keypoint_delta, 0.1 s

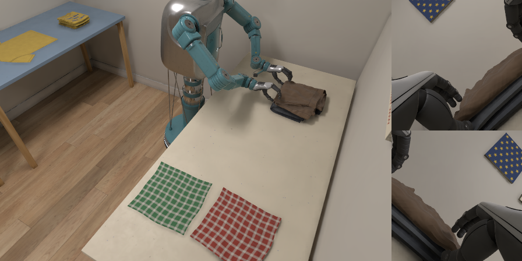R 467 1018 1291, 63 69 -36, 59 -73 -34, 37, tips 15 21 125, 21 73 126, 4 73 125. L 564 1017 1457, 63 69 -36, -60 73 34, 39, tips 15 -19 124, 21 -73 125, 4 -73 125. Base. Camera 1852, 0 71 71, 100 0 0

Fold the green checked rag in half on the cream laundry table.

R489497508495504501501499497t500500501i500500500m500500500 L489497506501499499496506502t500499500i500500500m500500500 B500500500
